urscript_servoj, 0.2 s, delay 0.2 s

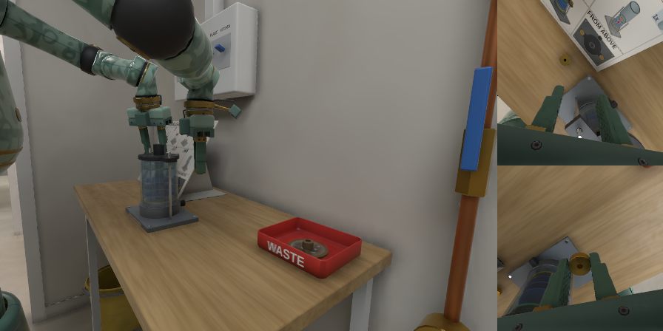R joints 57 25 -70 87 94 -110 -68, 466 -119 147, 1 0 -100, -33 -94 -1, 26. L joints 78 24 -100 101 92 -101 -28, 440 104 174, 20 15 -97, 61 -79 0, 42. Torso joints 447. Base. Camera 177 -655 240, 63 77 -14, 78 -63 3
servoj([1.0022, 0.4303, -1.2272, 1.5215, 1.6331, -1.9275, -1.1909]) # right
rq_move(196) # right
servoj([1.3667, 0.4207, -1.7484, 1.7698, 1.6058, -1.7674, -0.4961]) # left
rq_move(157) # left
set_torso([0.447])
set_base([0.000, 0.000, 0.0000])

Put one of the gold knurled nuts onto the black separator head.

servoj([1.0705, 0.4367, -1.2272, 1.6605, 1.7836, -2.0718, -1.8767]) # right
rq_move(255) # right
servoj([1.1680, 0.5074, -1.6670, 1.4897, 1.5813, -1.4888, -0.4997]) # left
set_base([0.000, 0.000, -0.0001])
